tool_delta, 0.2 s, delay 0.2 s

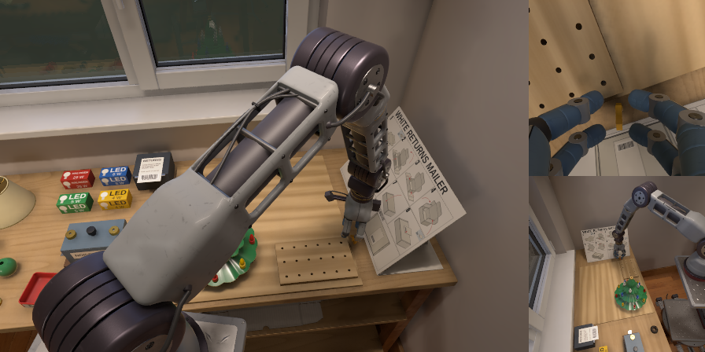R 234 834 577, 0 100 -1, 24 1 97, 22, tips 18 -19 147, 18 19 147, -18 19 147, -18 -19 146. Base. Camera 908, -1 73 69, 100 2 0

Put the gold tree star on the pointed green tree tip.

R498501508499500499501t500499500i500500500m500501500r500500500 B500500500
